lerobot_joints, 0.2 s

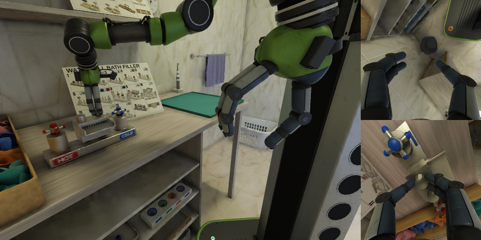R joints -14 21 65 -36 -85 -90, 593 -149 133, -1 6 -100, -29 95 6, 17, tips 0 -19 144, 12 15 146, -12 16 146. L joints 0 -44 136 0 -110 -1, 210 221 202, 38 0 -93, -93 0 -38, 60, tips 0 39 145, 12 -38 146, -12 -38 146. Torso joints 836. Base. Camera 325 449 314, -4 -93 -36, -100 5 -2
{"right_j1.pos": -14.2, "right_j2.pos": 21.1, "right_j3.pos": 65.0, "right_j4.pos": -36.4, "right_j5.pos": -85.0, "right_j6.pos": -89.6, "right_grip.pos": 13, "right_thumb_x.pos": 0.0, "right_thumb_y.pos": -18.7, "right_thumb_z.pos": 144.3, "right_index_x.pos": 11.5, "right_index_y.pos": 14.8, "right_index_z.pos": 145.6, "right_middle_x.pos": -11.5, "right_middle_y.pos": 15.6, "right_middle_z.pos": 146.2, "left_j1.pos": 0.3, "left_j2.pos": -44.0, "left_j3.pos": 135.8, "left_j4.pos": 0.0, "left_j5.pos": -109.7, "left_j6.pos": -0.6, "left_grip.pos": 47, "left_thumb_x.pos": 0.0, "left_thumb_y.pos": 38.9, "left_thumb_z.pos": 145.2, "left_index_x.pos": 11.5, "left_index_y.pos": -37.8, "left_index_z.pos": 146.5, "left_middle_x.pos": -11.5, "left_middle_y.pos": -37.8, "left_middle_z.pos": 146.5, "t1.pos": 836.4, "forward.pos": 0.0, "left.pos": 0.0, "turn_left.pos": 0.0}

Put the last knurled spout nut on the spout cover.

{"right_j1.pos": -13.2, "right_j2.pos": 28.6, "right_j3.pos": 53.3, "right_j4.pos": -30.4, "right_j5.pos": -102.9, "right_j6.pos": -57.0, "right_grip.pos": 2, "right_thumb_x.pos": 0.0, "right_thumb_y.pos": 6.3, "right_thumb_z.pos": 133.3, "right_index_x.pos": 11.5, "right_index_y.pos": -5.8, "right_index_z.pos": 136.6, "right_middle_x.pos": -11.5, "right_middle_y.pos": -5.9, "right_middle_z.pos": 137.0, "left_j1.pos": 0.3, "left_j2.pos": -44.0, "left_j3.pos": 135.8, "left_j4.pos": 0.0, "left_j5.pos": -109.7, "left_j6.pos": -0.5, "left_grip.pos": 48, "left_thumb_x.pos": 0.0, "left_thumb_y.pos": 39.3, "left_thumb_z.pos": 145.1, "left_index_x.pos": 11.5, "left_index_y.pos": -38.6, "left_index_z.pos": 146.5, "left_middle_x.pos": -11.5, "left_middle_y.pos": -38.6, "left_middle_z.pos": 146.5, "t1.pos": 836.3, "forward.pos": 0.0, "left.pos": 0.1, "turn_left.pos": 0.0}
